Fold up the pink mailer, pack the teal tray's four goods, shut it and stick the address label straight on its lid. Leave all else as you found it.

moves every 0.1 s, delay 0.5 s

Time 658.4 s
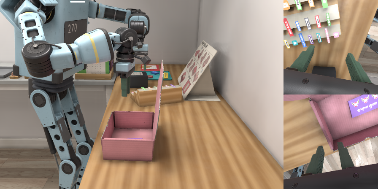C518 R486589513500600500479500402030e415550485 L496589616500600500400500509070e494528694

hold
L509504524
L519507547
L523509558
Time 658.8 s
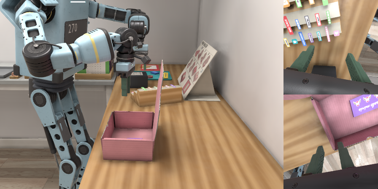C518 R485589513500600500479500402030e415550485 L496589617501600500400501509070e494528694

L523508557
L522508555500501500500
L522508555e478493538
L522509556e478492534
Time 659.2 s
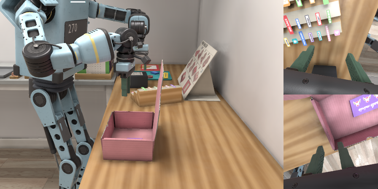C518 R485589513500600500479500402030e415550485 L498590624501600500400501509070e491528703

L523509556500500500500
L522509556
L523508555
L523508555500500500500
